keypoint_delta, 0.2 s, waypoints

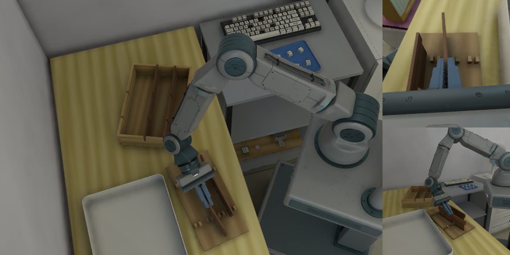R -14 1383 491, 40 62 -68, -87 0 -50, 4. Camera 1451, -4 87 48, 100 5 0

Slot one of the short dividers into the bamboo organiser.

R500496500496499498504499502
